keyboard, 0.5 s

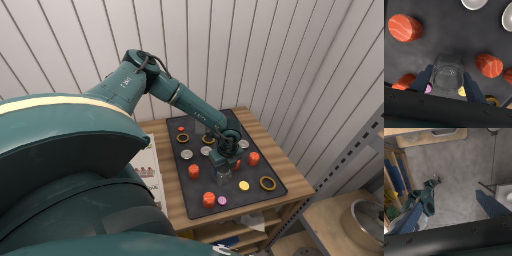R 339 196 -357, 0 100 0, 35 0 -94, 110. L 113 576 398, -1 100 1, 91 0 42, 61. Base. Head 50 42. Camera 633, 0 67 74, 100 0 0

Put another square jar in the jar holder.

L> r17 x8
